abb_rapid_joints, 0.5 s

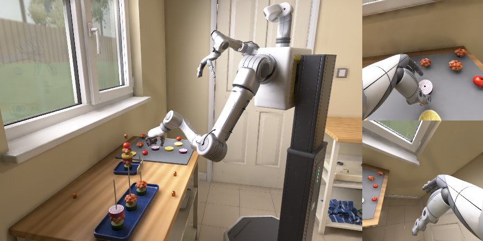R joints 91 50 -58 111 -111 96 -103, 559 -59 429, 0 0 -100, 100 0 0, 104, tips 9 -10 133, 25 112 135, 7 113 135, -11 113 131. L joints 7 31 -21 105 -1 -69 88, 619 349 45, 31 -28 -91, -67 -74 0, 40, tips 12 -12 134, 16 -89 136, 7 -47 80, -11 -43 71. Torso joints 787. Base. Camera -397 1192 536, 67 -70 -26, -73 -69 -1
T_ROB_R: MoveAbsJ [90.9,50.3,-58.1,111.2,-110.8,95.8,-103.4], vmax, fine, tool0;
T_ROB_R: g_MoveTo 103.7;
T_ROB_R: Set_thumb [8.8,-10.0,133.1];
T_ROB_R: Set_index [24.9,112.2,134.9];
T_ROB_R: Set_middle [6.5,112.7,135.3];
T_ROB_R: Set_ring [-11.4,113.1,131.3];
T_ROB_L: MoveAbsJ [6.9,30.8,-20.8,105.3,-0.8,-68.9,87.9], vmax, fine, tool0;
T_ROB_L: g_MoveTo 39.8;
T_ROB_L: Set_thumb [12.3,-12.0,134.0];
T_ROB_L: Set_index [16.4,-89.0,135.9];
T_ROB_L: Set_middle [6.9,-47.0,79.8];
T_ROB_L: Set_ring [-11.0,-43.4,70.9];
Set_torso [787.3];
Set_base [0.0,0.0,0.0];

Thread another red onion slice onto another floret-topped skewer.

T_ROB_R: MoveAbsJ [90.9,50.3,-58.1,111.1,-110.8,95.8,-103.4], vmax, fine, tool0;
T_ROB_L: MoveAbsJ [6.3,29.7,-21.1,102.5,-2.2,-66.0,88.2], vmax, fine, tool0;
T_ROB_L: g_MoveTo 32.1;
T_ROB_L: Set_thumb [13.6,-15.8,134.0];
T_ROB_L: Set_index [16.5,-80.8,135.2];
T_ROB_L: Set_middle [6.9,-47.2,80.0];
T_ROB_L: Set_ring [-11.0,-43.8,70.1];
